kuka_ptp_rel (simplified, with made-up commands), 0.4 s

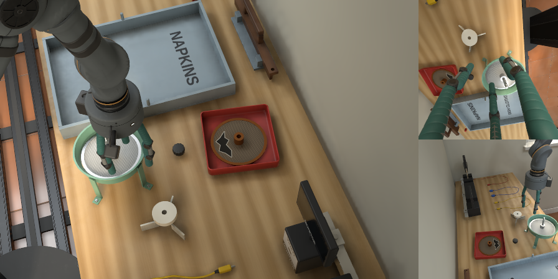R joints 47 -69 32 131 -4 20 -101, 428 -7 178, -1 0 -100, -89 -45 1, 73. Torso joints 866. Camera 452 -657 1187, 12 53 -84, 96 -28 -4

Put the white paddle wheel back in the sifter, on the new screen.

PTP_REL {A1 4.35, A2 8.18, A3 9.03, A4 -6.96, A5 0.28, A6 -2.41, A7 -11.60}
